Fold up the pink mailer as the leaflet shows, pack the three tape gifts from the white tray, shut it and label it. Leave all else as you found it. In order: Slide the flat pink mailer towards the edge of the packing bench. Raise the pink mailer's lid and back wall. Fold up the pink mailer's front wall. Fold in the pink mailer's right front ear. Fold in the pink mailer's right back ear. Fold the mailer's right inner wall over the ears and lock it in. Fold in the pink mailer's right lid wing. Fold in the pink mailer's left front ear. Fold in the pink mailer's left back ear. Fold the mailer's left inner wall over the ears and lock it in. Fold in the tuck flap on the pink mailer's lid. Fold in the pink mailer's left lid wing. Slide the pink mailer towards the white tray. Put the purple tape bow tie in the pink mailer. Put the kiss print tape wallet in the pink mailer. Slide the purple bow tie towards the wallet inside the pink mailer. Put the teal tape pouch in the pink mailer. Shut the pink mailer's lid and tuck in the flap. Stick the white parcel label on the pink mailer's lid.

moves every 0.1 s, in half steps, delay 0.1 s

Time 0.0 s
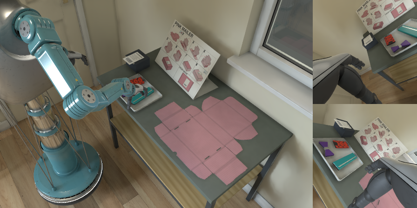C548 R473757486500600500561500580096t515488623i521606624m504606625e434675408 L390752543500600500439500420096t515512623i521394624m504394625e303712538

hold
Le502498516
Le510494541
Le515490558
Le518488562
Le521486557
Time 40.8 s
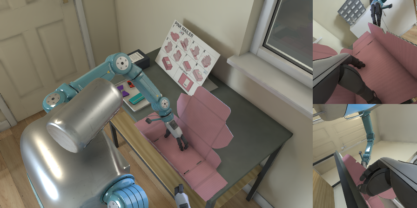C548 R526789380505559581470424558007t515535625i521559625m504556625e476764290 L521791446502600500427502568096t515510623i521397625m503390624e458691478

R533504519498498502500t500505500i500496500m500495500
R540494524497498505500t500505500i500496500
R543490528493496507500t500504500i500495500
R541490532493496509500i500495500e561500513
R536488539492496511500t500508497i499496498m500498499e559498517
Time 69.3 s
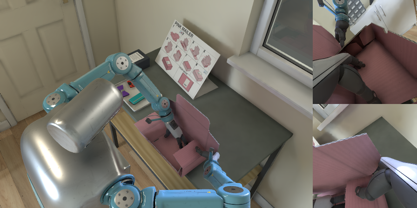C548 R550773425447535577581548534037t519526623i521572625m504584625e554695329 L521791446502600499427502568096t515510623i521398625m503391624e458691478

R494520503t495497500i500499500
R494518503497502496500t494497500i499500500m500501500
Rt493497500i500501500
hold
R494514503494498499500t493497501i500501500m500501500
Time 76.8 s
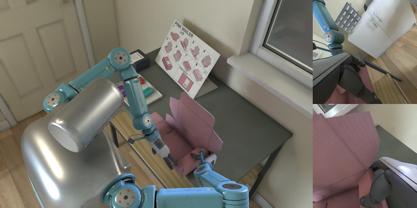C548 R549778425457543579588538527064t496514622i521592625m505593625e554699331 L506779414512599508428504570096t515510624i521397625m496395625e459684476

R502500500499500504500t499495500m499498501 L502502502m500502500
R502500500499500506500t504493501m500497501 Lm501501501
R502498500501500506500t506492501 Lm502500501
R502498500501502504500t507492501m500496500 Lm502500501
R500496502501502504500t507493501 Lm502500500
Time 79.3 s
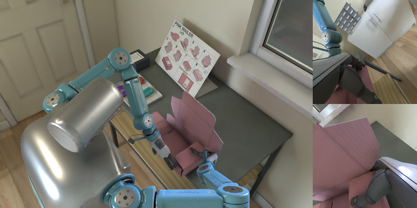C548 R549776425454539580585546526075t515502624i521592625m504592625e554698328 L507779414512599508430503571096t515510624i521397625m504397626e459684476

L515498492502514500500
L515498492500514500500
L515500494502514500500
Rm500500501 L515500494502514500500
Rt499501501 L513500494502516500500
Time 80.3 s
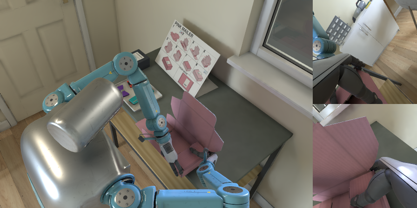C548 R549776425454539580585546526075t515502625i521591625m504593625e554698328 L516779407513599507449500586096t517510624i521397625m504396625e467678463

Rt500509500i500494501m500497500 L519500477502496500500t498499500
Rt500506500 L515500490502488500500e504510497
Rt500503500i500499500m500497500 L512500500502480500500t498499500
Rt500500499 L511502506502478500500t497500500
Rt500499500 L511502506502476500500e494532527
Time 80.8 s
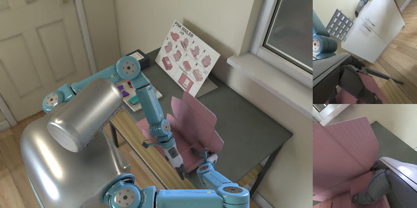C548 R549776425454539580585546526066t516508625i521585626m504592625e554698328 L521779404512599511440499580096t516510624i521397625m504396625e470679458

Rt499498500i500501500 L511502504502476500500e493540531
Ri500502499 L511502504502476500500t498499500e494538525
Rt499498500 L511500504502480498500e497534517
L507500505502484498500t498498500e495528517
L503502506500490500500
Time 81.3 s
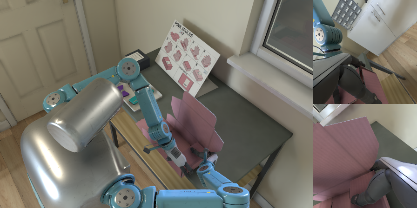C548 R549776425454539580585546526069t516506625i521587625m504592625e554698328 L523779405510598515426498567096t515511623i521397625m504396625e469688464

L501500508500492500500e494520513
L499500508502492498500e492522515
Rm500499500 L497500509502494498500t499499500e492520513
Rt499499500 L497502509502494500500e492518513
L497500509502494500500e492518513
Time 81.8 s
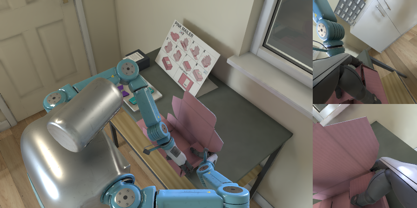C548 R549776425454539580585546526070t516505625i521587625m504592625e554698328 L523779407510598517420498560096t514509623i521396625m504396625e467693467

L497500507500496500500t500499500e495512509
Le497502505
hold
Lt500497500
Lt500496500
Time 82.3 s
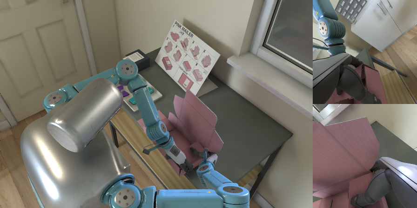C548 R549776425454539580585546526071t516504625i521587625m504592625e554698328 L523779408509598517419498558096t515509623i521396625m504396625e466695469

R500502500500504498500 L500502502
R498502498501506496500 L498500502500502500500i499500500e495510507
R496504499501508494500 L499500504500504500500e492514511
R496504499501508494500e501506504 L499500504500504500500e492514511
R496504499501508494500 L499500504500504500500
R498506498501508496500e500512500 L496500503
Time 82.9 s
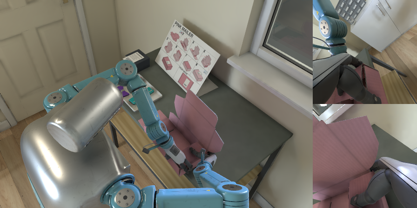C548 R549776425460540583588543522071t516504625i521587625m505592625e554698330 L522779409510598517420498560095t516506623i521396625m504396625e465698471

R498506498499506494500 L496500503500504500500i501500500
R496506499499504494500 L498502502500504500500
R496506501499500494500
R498506500499498492500 L500500502
R498506500499498492500 Li500499500
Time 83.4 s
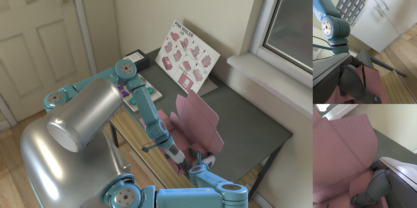C548 R548778425466542584591539518071t516504625i521587625m505592625e554700331 L522779409510598517421498562094t516505623i521397625m504396625e464698472

R498506498499498492500
R498508498499496492500
R498508498499496492500
R498510498499498494500
R498514498499500496500
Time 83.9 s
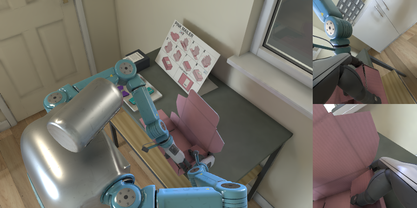C548 R548779425467545583593532520070t517504625i521588625m505591625e554701332 L522779409510598517421497562094t516505623i521396625m504396625e464697472

R498518498 Lt498500500
R498518498t498498500i500504501m500501500
R498514498
Ri500503500
Rt494499500
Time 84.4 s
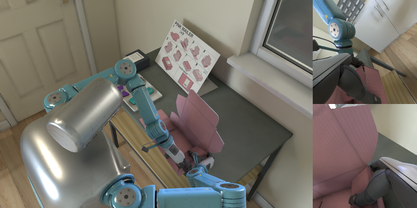C548 R548782424467546583593530520074t520502625i521591626m505592625e554703333 L521779409510598517421498562095t516506623i521396625m504396625e464697472

Rt492500499
Rt491500499
Rt491501499
Rt490501499
Rt490502499
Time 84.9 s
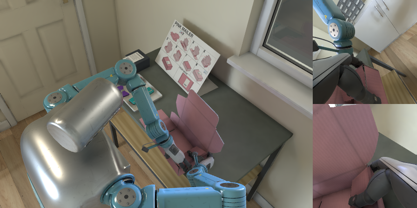C548 R548782424467547582593531520076t519501624i521592625m505592625e554702333 L522779409510598517421498562095t516506623i521396625m504396625e464697472

Rt489501499
Rt490501499
Rt490501500
hold
hold
Rt491502499
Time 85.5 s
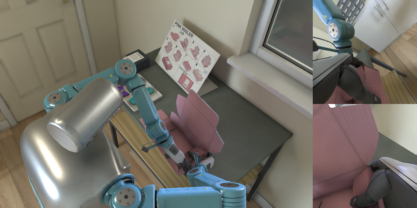C548 R548782424467547582593531520076t516501624i521592625m505592625e554702333 L521779409510598517421498562095t516505623i521396625m504396625e464697472

hold
Lt498499500
hold
hold
hold
Lt498500500
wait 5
Rt491502500
hold
hold
R497508496501498496500
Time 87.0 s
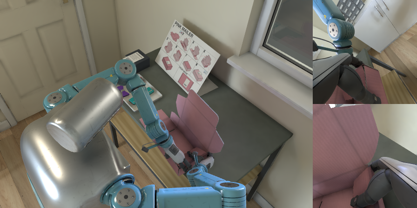C548 R548782424467547582593531520075t515502625i521592625m505592625e554702333 L521779409510598517421498562094t516505623i521396625m504396625e464697472

R499506494501496494500
R499504494501496492500t492501499
R499502492501496492500
R498502490501496492500t493500499
R501500492501496492500
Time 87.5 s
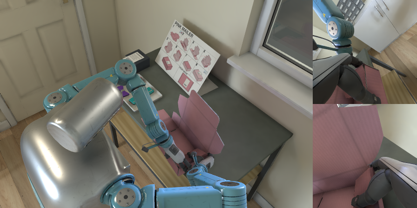C548 R547781423467549580594527522074t513503625i521592625m505592625e554701334 L522779409510598517421498562094t515505623i521396625m504396625e464697472

R501498492501496492500t495499499
R501496494501494492500
R501496494499494494500t496498499 Lt499500500
R501498496499496494500t497498500 Lm500501500
R500500498499496494500 Lm500502501
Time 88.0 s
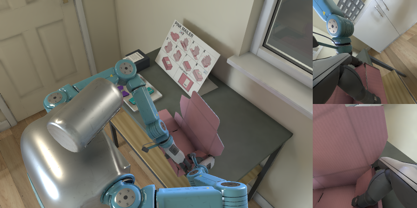C548 R548781422467552579594522524074t513503624i521592625m505592625e554699333 L522779409510598516421498562095t515505624i521396625m504395625e464697472

R500502498499494494500t497499500
R500504498
R500504498499496496500t496499499 Lt499500500m500503500
R498506498497494494500 Li499501500
hold
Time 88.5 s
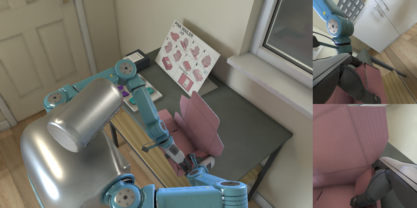C548 R548781421467554577594520526075t516502625i521592625m505592625e554699333 L522779409510598516422498562094t516505624i521396625m504395625e464697472

R498506498499494494500
R498508498
R498508498499494494500 Li500499500m499503501
R498508498t492500499
R498508498499496494500t491500499
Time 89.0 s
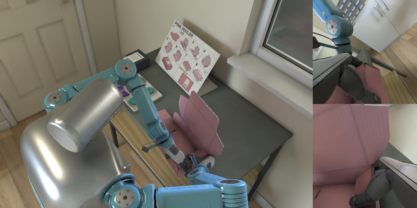C548 R547782422466557575594518529076t518501624i521592625m505592625e554698334 L522779409510598516421498562094t516505624i521396625m504395625e464697472

Rt490500499 Lm500504501
Lt498500500i501502501
Rt489500500
Rt488500499
Ri501499501 Lm500503500
Rt488501499
